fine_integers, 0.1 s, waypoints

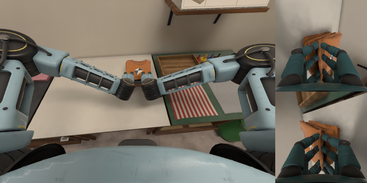R 496 -50 80, 78 1 -62, -62 0 -78, 1, tips 20 -9 132, 19 8 129, -19 7 129, -19 -10 132. L 497 51 80, 79 1 -62, 62 1 79, 0, tips 18 5 130, 19 -11 130, -19 -11 130, -19 6 130. Base. Head 0 57. Camera 123 0 514, 54 0 -84, 0 -100 0
49613,-4974,8040,-16862,16750,-8102,114,1982,-923,13167,1857,811,12925,-1857,694,12887,-1857,-956,13200,49669,5096,8007,16723,16913,8189,30,1771,532,13047,1857,-1118,13040,-1857,-1087,13013,-1857,622,12994,0,0,0,7,9986

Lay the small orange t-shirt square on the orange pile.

49500,-5029,8489,-16901,16787,-8075,0,1882,226,12267,1857,-838,11826,-1857,-754,11838,-1857,1043,11699,49527,5173,8427,16738,16961,8140,0,1871,-270,12295,1857,828,11790,-1857,713,11812,-1857,-877,11743,-13,-55,-5,-67,9946
